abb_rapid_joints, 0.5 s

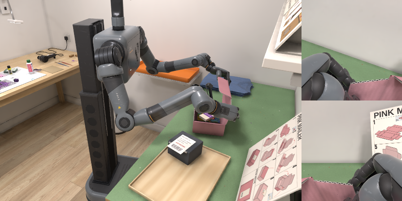R joints 13 16 -5 108 35 -61 48, 640 -155 171, 21 74 -64, 96 -27 0, 3, tips 17 34 124, 24 53 125, 6 54 125, -13 40 67. L joints 12 29 -12 110 37 -53 59, 637 161 171, 22 -73 -65, -96 -28 -1, 0, tips 16 -38 124, 24 -52 124, 6 -55 125, -13 -40 66. Torso joints 677. Base. Camera 461 -1123 741, -18 86 -49, 98 21 1
T_ROB_R: MoveAbsJ [13.3,15.6,-4.5,108.5,34.5,-61.2,47.8], vmax, fine, tool0;
T_ROB_R: g_MoveTo 3.1;
T_ROB_R: Set_thumb [17.0,34.3,123.7];
T_ROB_R: Set_index [24.0,53.3,124.8];
T_ROB_R: Set_middle [5.6,54.5,125.1];
T_ROB_R: Set_ring [-13.1,40.4,66.5];
T_ROB_L: MoveAbsJ [12.4,29.3,-12.5,110.2,37.2,-53.2,59.3], vmax, fine, tool0;
T_ROB_L: g_MoveTo 0.0;
T_ROB_L: Set_thumb [16.3,-37.7,123.7];
T_ROB_L: Set_index [24.0,-52.5,124.4];
T_ROB_L: Set_middle [5.6,-55.0,124.8];
T_ROB_L: Set_ring [-13.1,-40.5,65.8];
Set_torso [676.6];
Set_base [0.0,0.0,0.0];

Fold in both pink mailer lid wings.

T_ROB_R: MoveAbsJ [11.4,13.1,-6.1,110.6,25.7,-60.8,53.9], vmax, fine, tool0;
T_ROB_R: g_MoveTo 0.0;
T_ROB_R: Set_thumb [20.9,68.1,107.5];
T_ROB_R: Set_index [22.9,38.0,116.6];
T_ROB_R: Set_middle [5.6,36.9,114.6];
T_ROB_R: Set_ring [-13.2,40.4,61.5];
T_ROB_L: MoveAbsJ [10.6,26.0,-13.1,112.1,27.8,-54.2,65.3], vmax, fine, tool0;
T_ROB_L: Set_thumb [21.3,-70.7,106.7];
T_ROB_L: Set_index [23.0,-36.5,115.8];
T_ROB_L: Set_middle [5.6,-38.2,115.1];
T_ROB_L: Set_ring [-13.2,-40.5,60.2];
